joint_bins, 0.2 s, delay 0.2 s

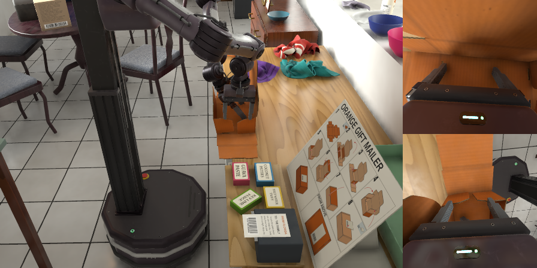R joints 62 32 -98 91 -68 -21 56, 395 -122 825, -5 1 -100, -100 0 5, 83. L joints 52 21 -115 87 -14 -60 -54, 424 39 758, 57 0 -82, 0 -100 0, 110. Torso joints 838. Base. Camera 313 -1296 1560, -4 82 -57, 100 2 -4

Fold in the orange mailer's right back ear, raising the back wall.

127 131 126 134 136 118 127 168 128 128 128 128 128 128 128 255 128 128 128 128
